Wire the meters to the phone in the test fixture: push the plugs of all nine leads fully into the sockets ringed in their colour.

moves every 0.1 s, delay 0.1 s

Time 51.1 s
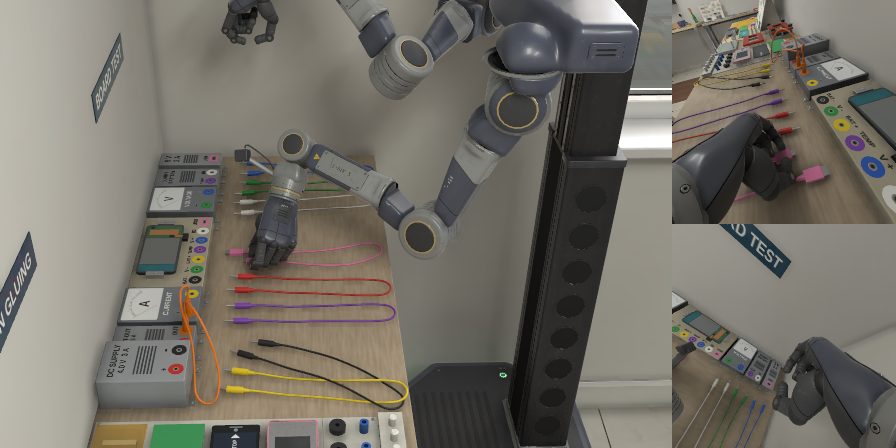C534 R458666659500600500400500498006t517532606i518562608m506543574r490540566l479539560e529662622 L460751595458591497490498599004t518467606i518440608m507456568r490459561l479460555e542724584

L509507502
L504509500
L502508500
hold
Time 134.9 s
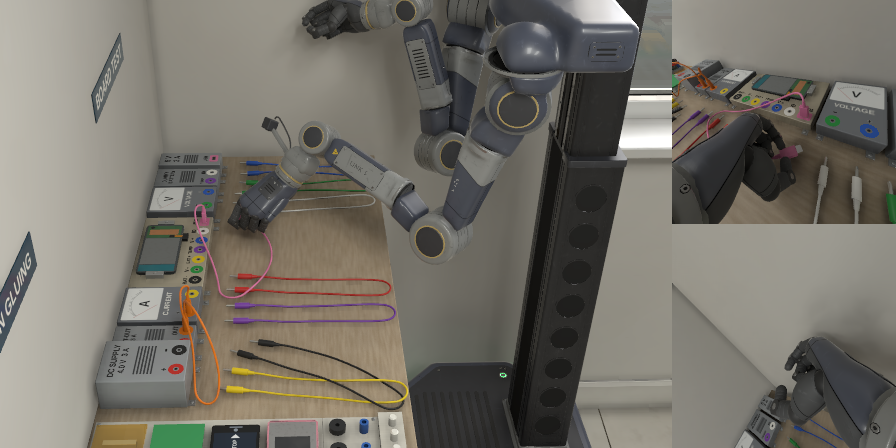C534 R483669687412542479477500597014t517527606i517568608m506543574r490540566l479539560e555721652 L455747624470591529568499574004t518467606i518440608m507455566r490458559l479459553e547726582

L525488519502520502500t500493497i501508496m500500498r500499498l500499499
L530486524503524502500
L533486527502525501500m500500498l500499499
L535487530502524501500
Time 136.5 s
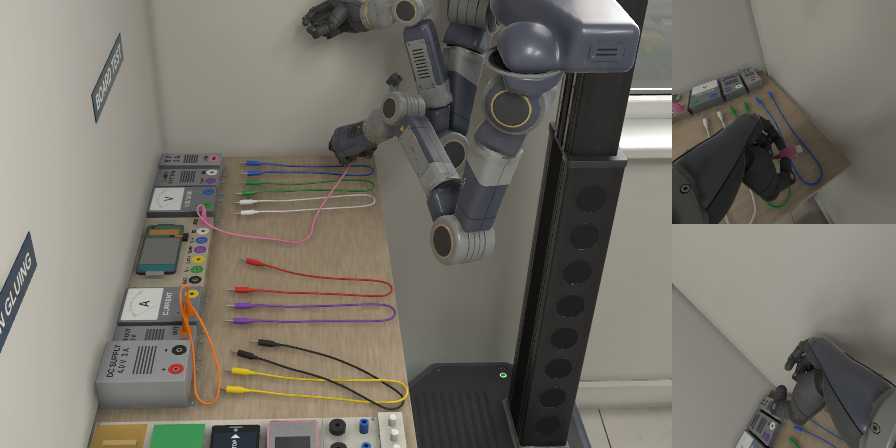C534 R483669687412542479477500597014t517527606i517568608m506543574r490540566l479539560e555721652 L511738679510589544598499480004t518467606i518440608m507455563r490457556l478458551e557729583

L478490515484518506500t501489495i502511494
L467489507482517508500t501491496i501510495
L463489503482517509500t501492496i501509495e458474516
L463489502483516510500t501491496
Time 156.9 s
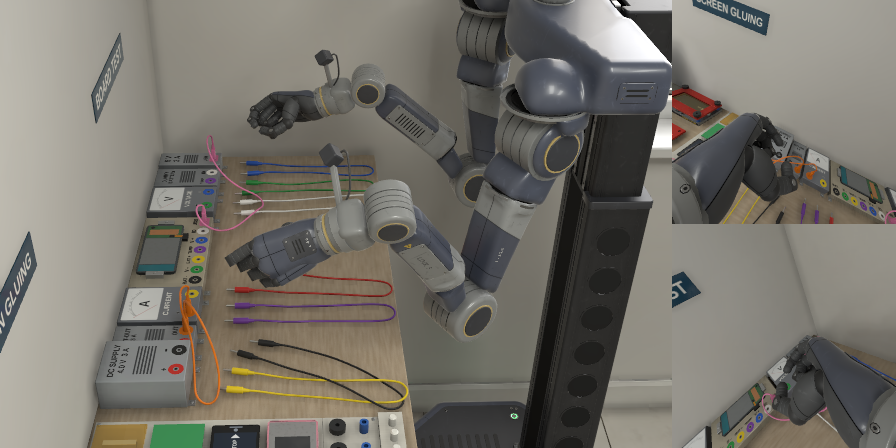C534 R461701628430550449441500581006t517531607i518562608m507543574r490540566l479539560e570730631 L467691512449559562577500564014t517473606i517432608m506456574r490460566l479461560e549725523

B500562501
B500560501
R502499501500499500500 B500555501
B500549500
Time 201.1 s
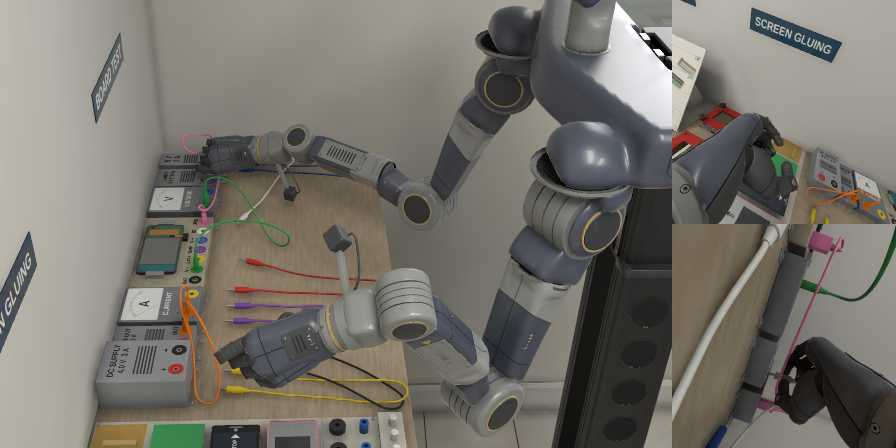C534 R431737671443536574420495440000t517536606i520557608m507545562r490543556l478542550e544724607 L468691469449559562577500564014t517473606i517432608m506456574r490460566l479461560e550725480

R502502501492500498500t504523484i504478483e493497498
R501504500t504524484
R501507499i505478483r500500499
R502509499m500500499
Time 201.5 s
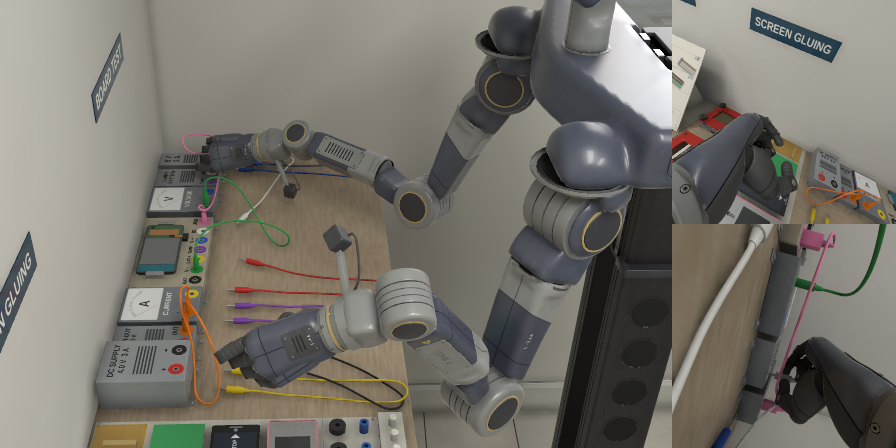C534 R431738672444542571420492441000t516537606i519557608m507545563r490543557l478541551e542723607 L468691469449559562577500564014t517473606i517432608m506456574r490460566l479461560e550725480

R503511500
R502511501
R502513500
R502515500
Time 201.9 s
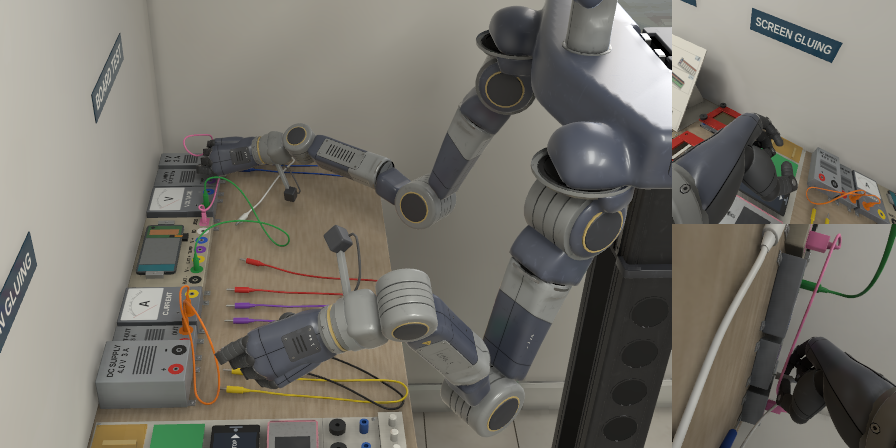C534 R432740672443541571420492441000t515538606i519557608m507545562r490543556l478541551e542723607 L468691468449559562577500564014t517473606i517432608m506456574r490460566l479461560e550725480

R503518500
R503519500
R503520500
R503517500
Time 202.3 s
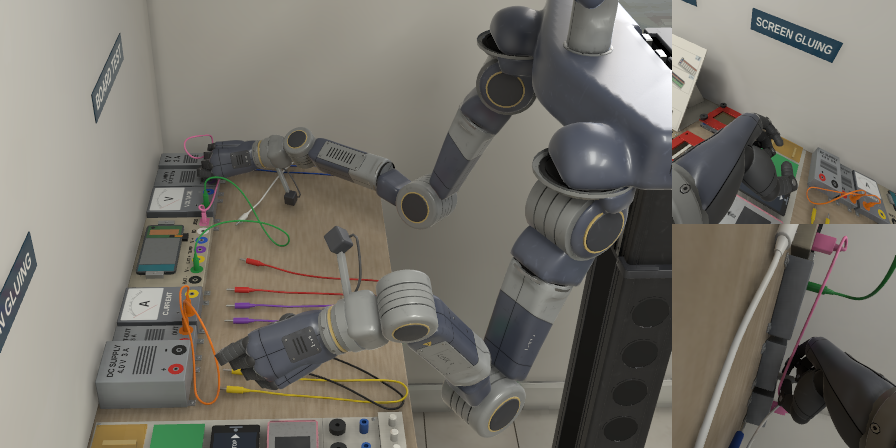C534 R432742672443541572420491441000t513538605i518557608m507545562r490543556l478541551e543723607 L468691468449559562577500564014t517473606i517432608m506456574r490460566l479461560e551725480

R502515500499499498500
R501509500
R500502499
R500501499
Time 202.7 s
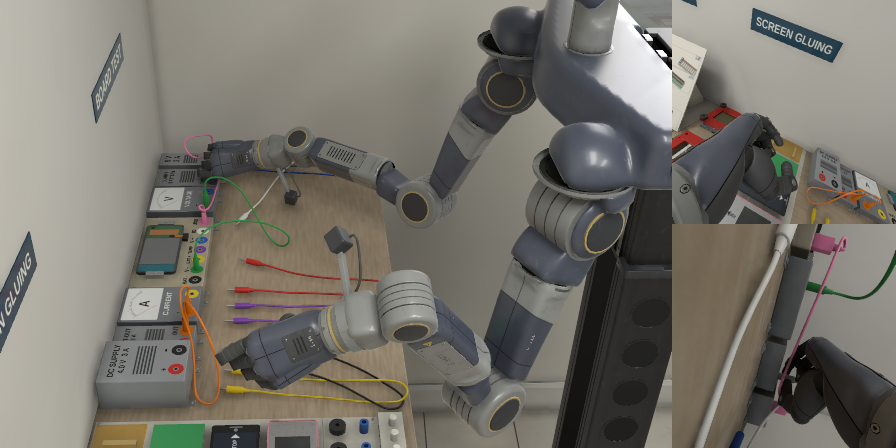C534 R432742672443542571420491441000t513538605i519557609m507545562r490543556l478541551e542723608 L468691468449559562577500564014t517473606i517432608m506456574r490460566l479461560e550725480

R501501499
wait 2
R501501499t507520487i505479485m500500501r500500501
R501500498t505510494i502490492m500499505r500498504l501499503
R505496493t504496500i500503498m500498508r500497508l501498507
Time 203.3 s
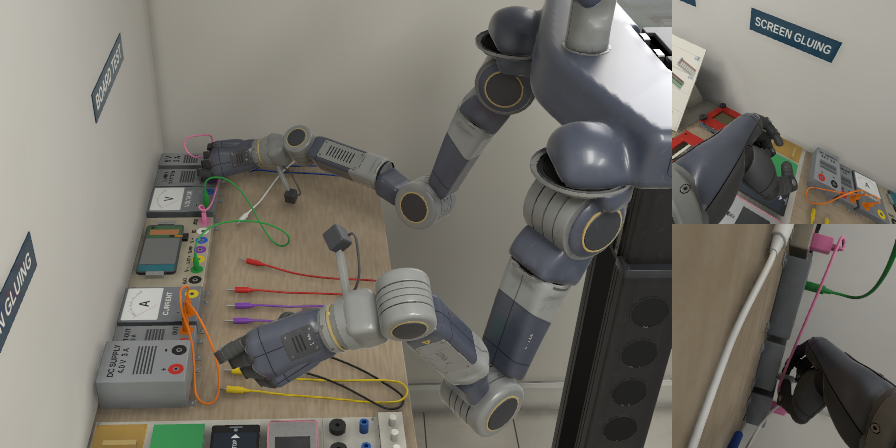C534 R432741672443542571420492441000t514538606i518557608m507545563r490543557l478541552e543723607 L468691469449559562577500564014t517473606i517432608m506456574r490460566l479461560e550725480

R509491488t503491502i499508500m500500506r500499505
R510483487t502490502i499508499m500500503r500500502
R510477491t500494500i499506500m500500502r500500502l500500502
R506481494t500499499i500501500m500500504
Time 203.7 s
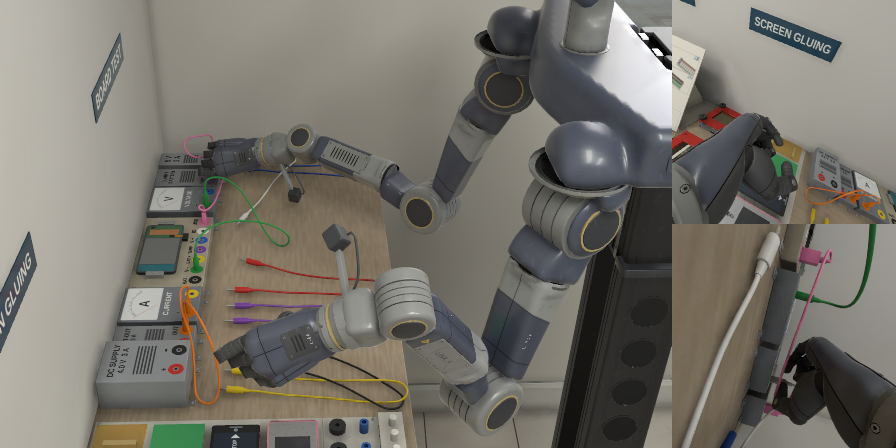C534 R434738668443542571420492440009t517530607i518564608m507544570r490541563l479539558e546725605 L468691469449559562577500564014t517473606i517432608m506456574r490460566l479461560e550725480

R503489497r500500502
R501496499r500500502
hold
hold
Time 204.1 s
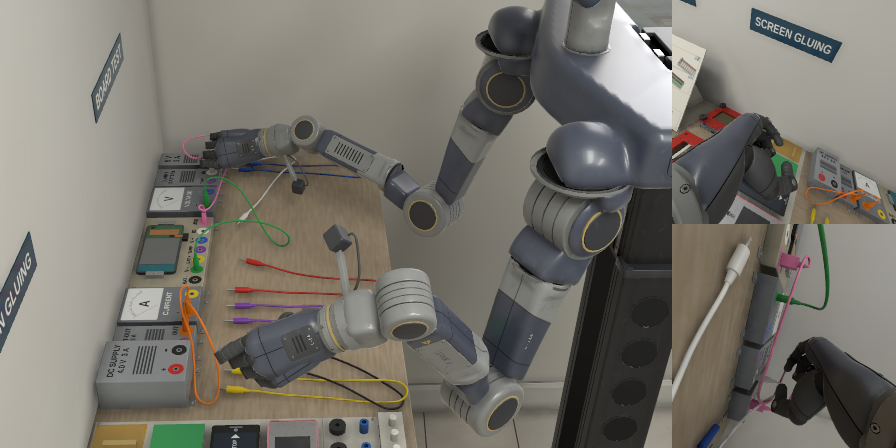C534 R436733666443542571420492441011t517529606i518565608m507544574r490541565l479539559e546725604 L468691469449559562577500564014t517473606i517432608m506456574r490460566l479461560e550725480

hold
hold
R505489498497502498500t500503500i500497500
R510478496492505495500t500504499i500495498m500500499r500500499
R513474493487509491500t500502500i500498500m499500500r500499500
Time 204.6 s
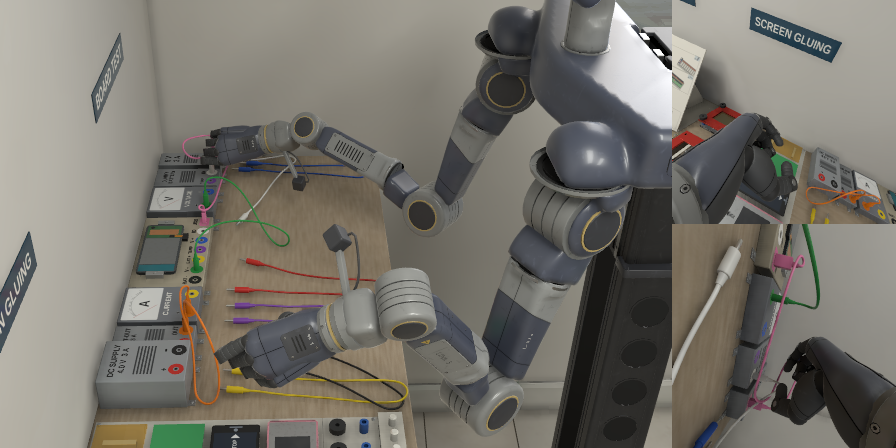C534 R438728665447548570418492444007t517531606i518562607m507544574r490540566l479539559e545725603 L468691469449559562577500564014t517473606i517432608m506456574r490460566l479461560e550725480

R514477492483512489500t501504498i501496498m500500499r500500499l500500499
R513483493480513489500t500500501i500501501m500500501r499500500l500500501
R510489493479513490500l500500501
R507493493479513490500r500500501e472483497
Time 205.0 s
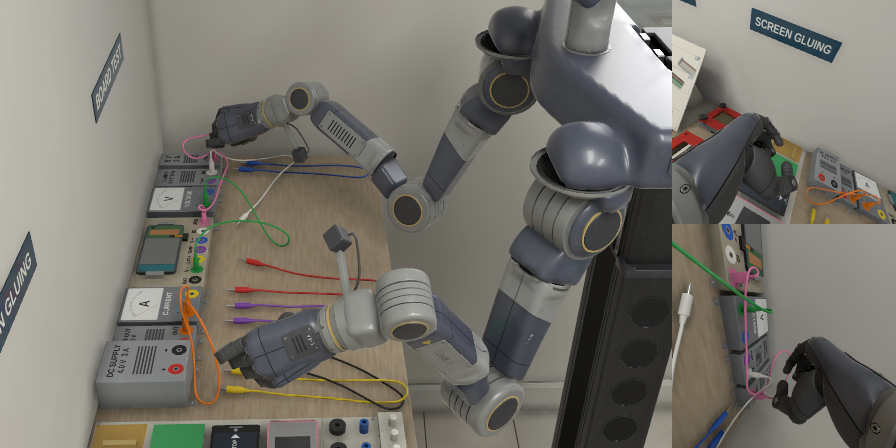C534 R443722662466570563409492459004t518533606i518561607m506544574r490540566l479539559e538722602 L468691469449559562577500564014t517473606i517432608m506456574r490460566l479461560e550725480

R507495493479513490500t500499500
R507497493479513491500
R507498494479513493500
R507498494478512495500
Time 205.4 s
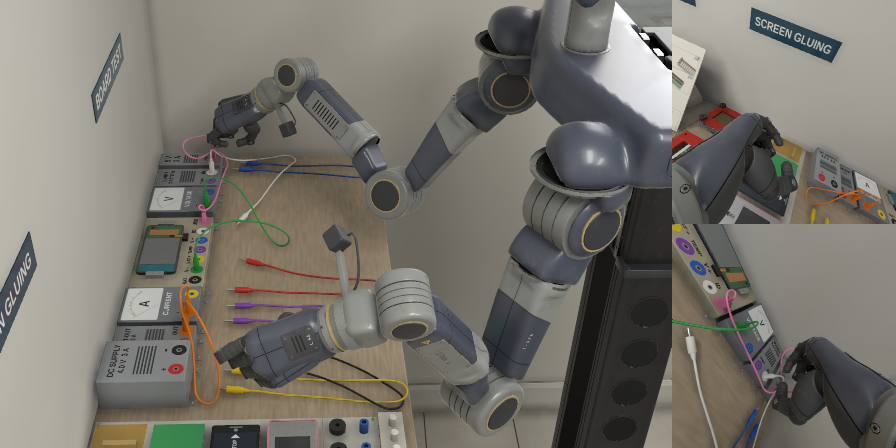C534 R447721658489592538402496483006t518532606i518562608m506544574r490540566l479539560e526713602 L468691469449559562577500564014t517473606i517432608m506456574r490460566l479461560e551725480

R507498494478512496500
R508499494477512498500
R508500494477512500500
R509501495478513501500
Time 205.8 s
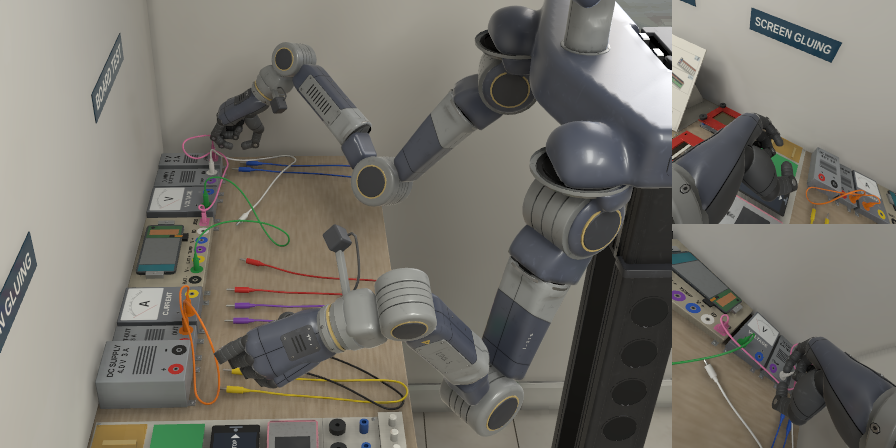C534 R450722654496599510400496500006t518532606i518562608m506544574r490540566l479539560e521709602 L468691469449559562577500564014t517473606i517432608m506456574r490460566l479461560e551725480

R509502495478513501500
R509505494477512502500e496496497
R510508494477512502500
R511515493478512502500
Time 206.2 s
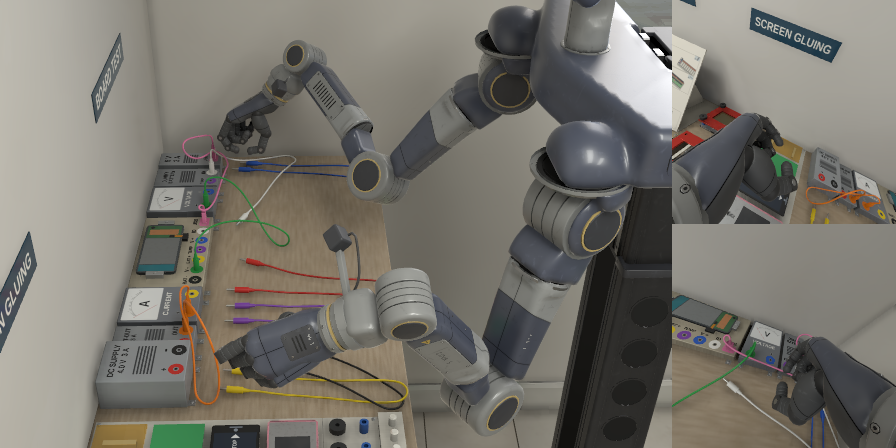C534 R453723651492597476402497520006t518532606i518562608m506544574r490540566l479539560e520708602 L468691469449559562577500564014t517473606i517432608m506456574r490460566l479461560e551725480

R511521493479512503500
R509525493482510504500
R508526494487508503500
R506520496491505502500
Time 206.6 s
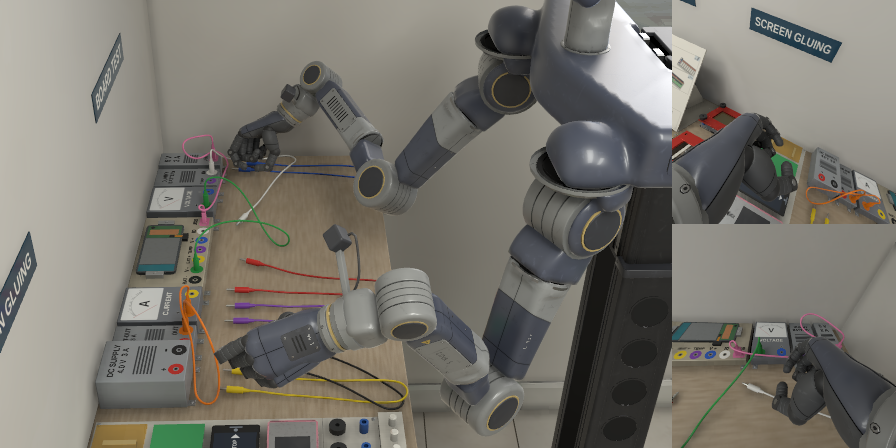C534 R457734646481585450407501538006t518532606i518562608m506544574r490540566l479539560e524712598 L468691469449559562577500564014t517473606i517432608m506456574r490460566l479461560e551725480

R504512498495503502500
R502505499
hold
hold
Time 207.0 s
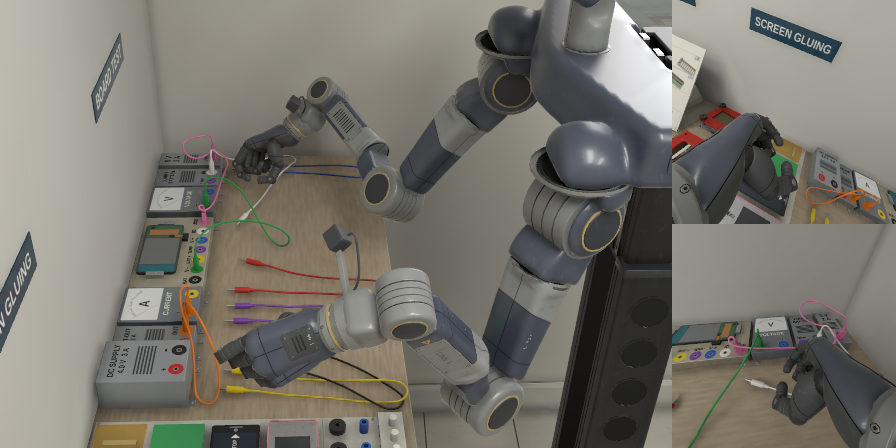C534 R457737646478582447408502540006t518532606i518562608m506544574r490540566l479539560e526714597 L468691469449559562577500564014t517473606i517432608m506456574r490460566l479461560e551725480

hold
hold
hold
R501499499
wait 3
R497505492503500499500
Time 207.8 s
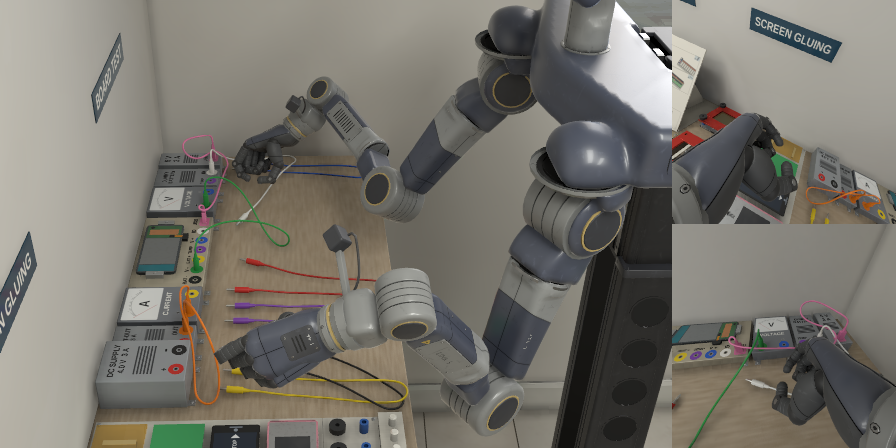C534 R457737645478582447408501540006t518532606i518562608m506544574r490540566l479539560e526714597 L468691469449559562577500564014t517473606i517432608m506456574r490460566l479461560e551725480

R493513482506500498500
R490520473509500496500
R490524471511500495500e516509478
R493522479508500497500
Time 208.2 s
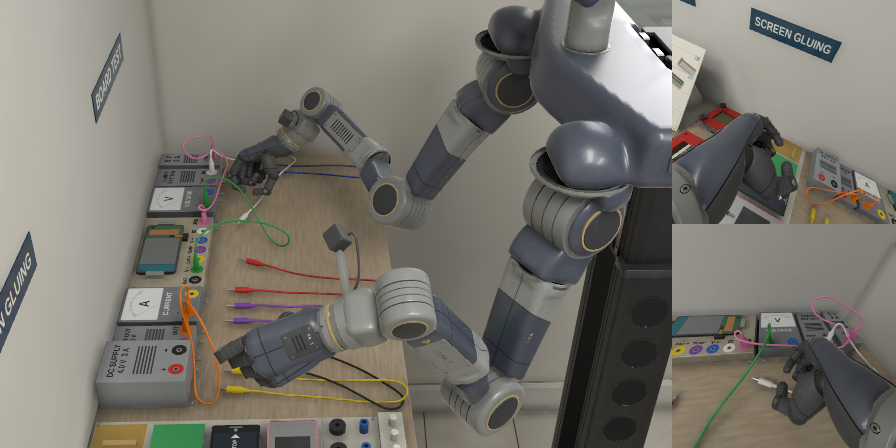C534 R454743639481587454408502540006t518532606i518562608m506544574r490540566l479539560e530716592 L468691469449559562577500564014t517473606i517432608m506456574r490460566l479461560e551725480

R497519491503500499500
R500514498
R501509500500500500500
R501505500
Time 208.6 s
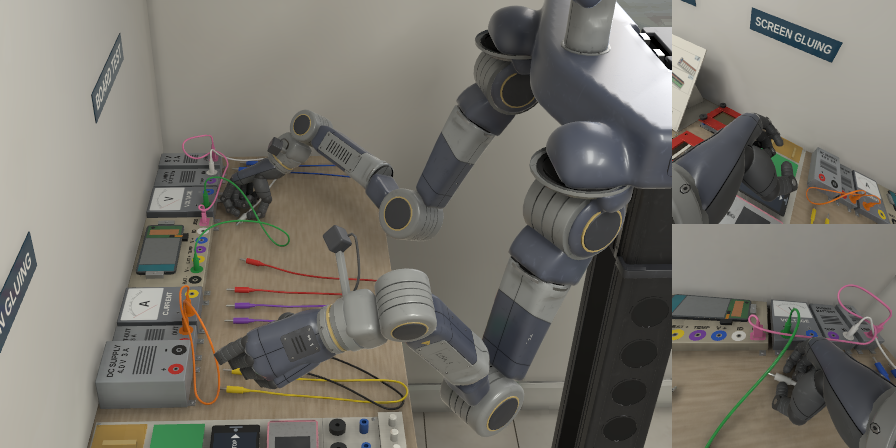C534 R452752633484590460408502540006t518532606i518562608m506544574r490540566l479539560e535719588 L468691469449559562577500564014t517473606i517432608m506456574r490460566l479461560e551725480

hold
hold
Rt500505500i500495500
hold
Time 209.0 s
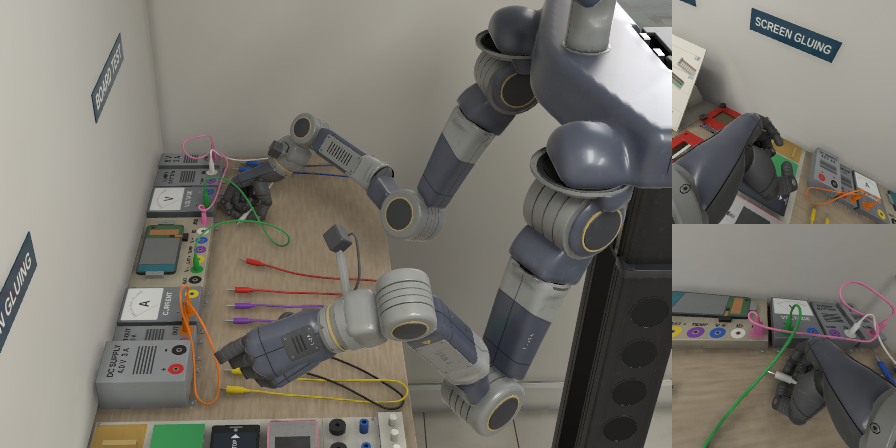C534 R452752633484590460408502540006t518532606i518562608m506544574r490540566l479539560e535719588 L468691469449559562577500564014t517473606i517432608m506456574r490460566l479461560e551725480

hold
Rt500498500i500499500
Rt500503497i501495497m500500498r500500498l500500498
Rt501508495i502491495m500500497r500500497l501500497
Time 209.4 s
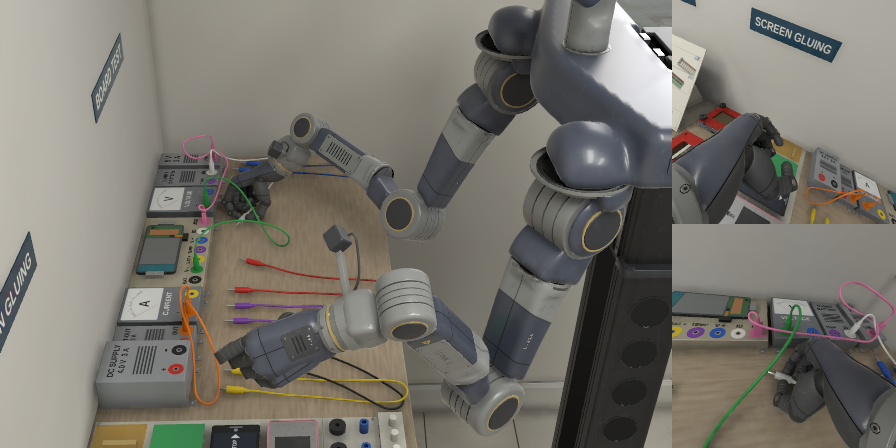C534 R452752633484590460408502540001t518535607i518559608m506544574r490540566l479539560e535719588 L468691469449559562577500564014t517473606i517432608m506456574r490460566l479461560e551725480

Rt501512493i502489493m500500497r500500497
Rt501507497i501493497m500500497r500500497l501501497
R501497500t501504499i501495499m500500497r500500497
R501493500m500500497r500500497l500500498
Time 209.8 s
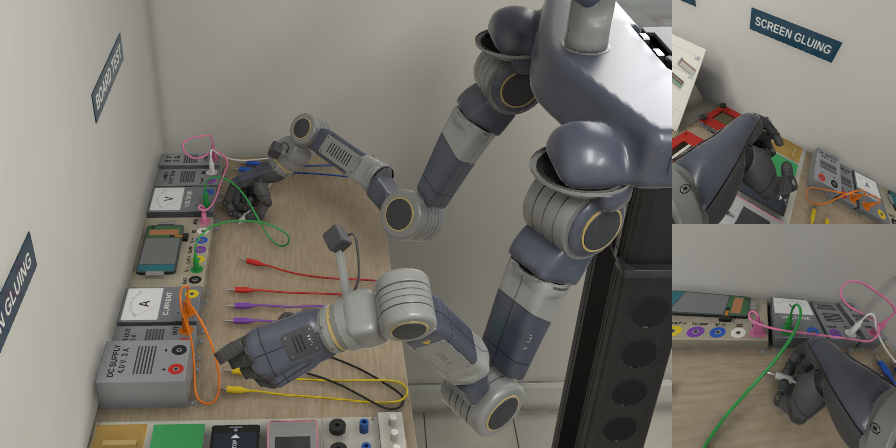C534 R452752633484590460408502540000t518536605i519557607m506544570r490540562l479540556e535719588 L468691469449559562577500564014t517473606i517432608m506456574r490460566l479461560e551725480

R501490500i501495498m500500497r500500497l500500498
R501489500m500500497l500500498
R501490500m500500497r500501497l500501498
R501491500
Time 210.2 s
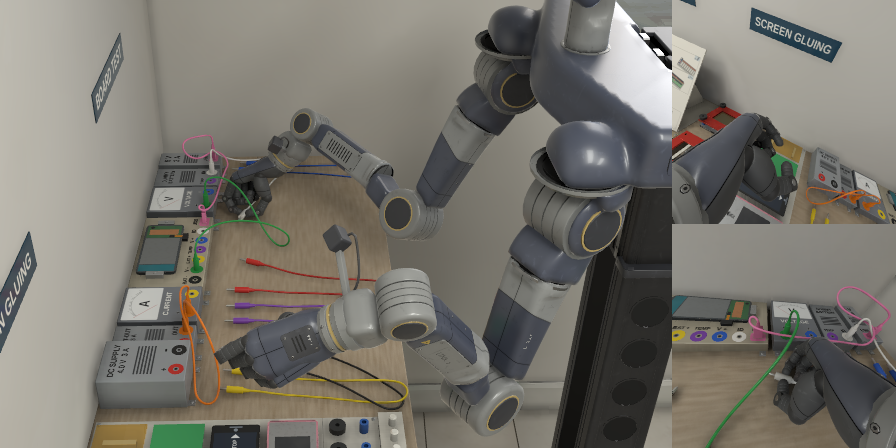C534 R452749633484590460408502540000t518536606i519557608m507544566r490540559l479540553e534718588 L468691469449559562577500564014t517473606i517432608m506456574r490460566l479461560e551725480

R501494500t501506497i501494497m500501498l500501498
Rm500501498r500501499
hold
hold
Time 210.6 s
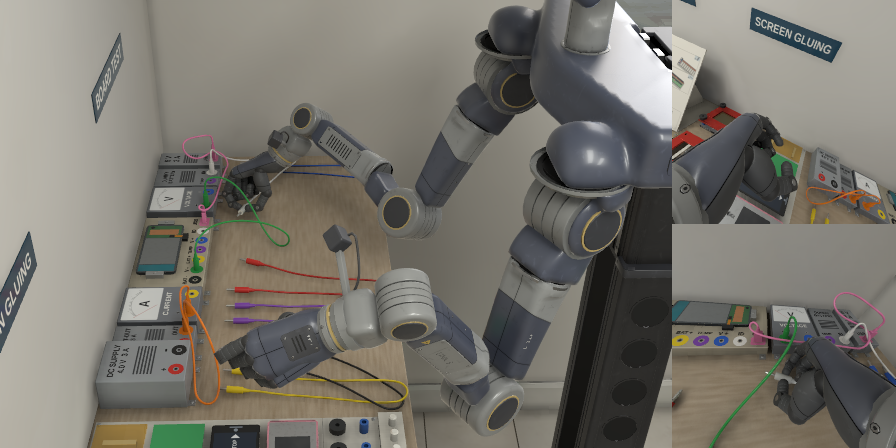C534 R452747633484590460408502540000t518536606i519557608m507545563r490542557l478541551e533718588 L468691469449559562577500564014t517473606i517432608m506456574r490460566l479461560e551725480

R504491506502499500500r499501499
R507481512504498499500
R510471515508496497500
R510465512512493496500
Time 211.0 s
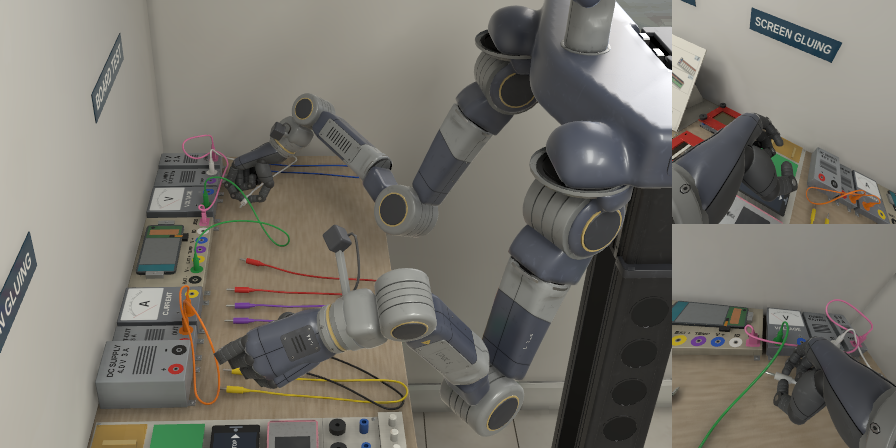C534 R454742637486592464407501538000t518536606i519557608m507545563r490542556l478541551e532717589 L468691469449559562577500564014t517473606i517432608m506456574r490460566l479461560e551725480

R505464503517490495500t501507497i501493497r500501499
R499469493520489495500t501508496i501492496
R495474486522489495500t501510495i502491495e496496492
R493479483523489496500t501509496i502492496l500501500
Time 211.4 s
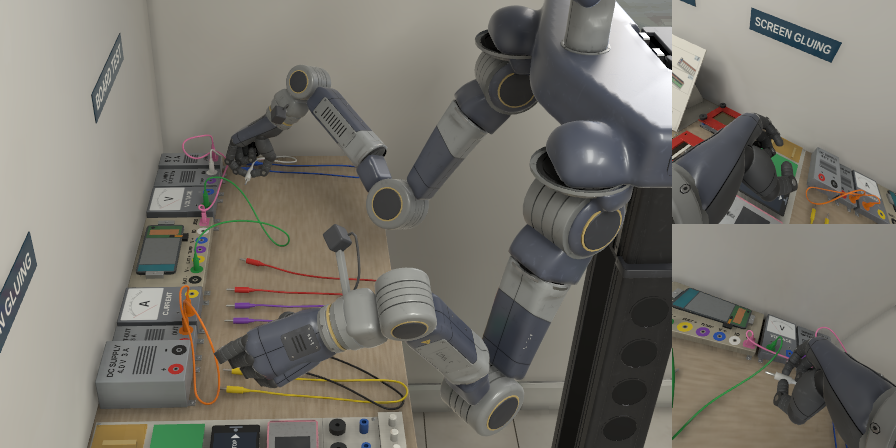C534 R455727637498600493403500522000t518536606i519556608m507545563r490543556l478541551e528714590 L468691469449559562577500564014t517473606i517432608m506456574r490460566l479461560e551725480

R490483480523488497500t501506498i501494497
R488487479522488498500
R486489478522488499500t501506497
R486491477523488500500
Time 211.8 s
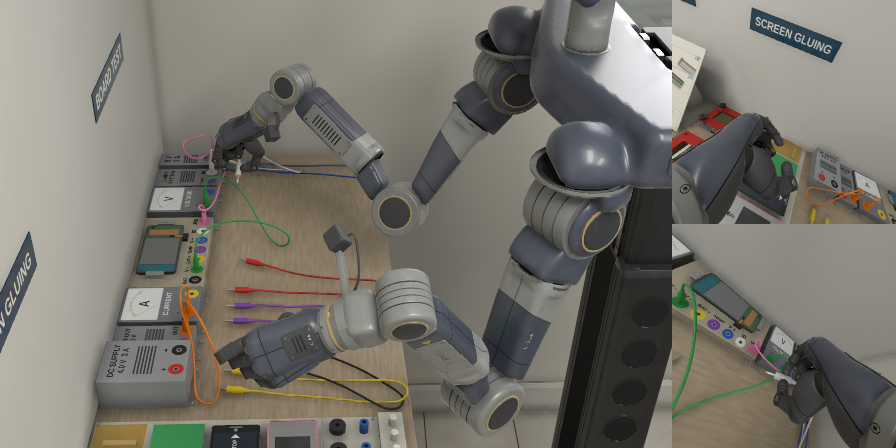C534 R451721631500597523400499507000t518535606i519556608m507545563r490543556l478542551e529715587 L468691469449559562577500564014t517473606i517432608m506456574r490460566l479461560e551725480

R486493477523488502500
R486494477522488503500
R487494478522489504500
R487495479522489505500
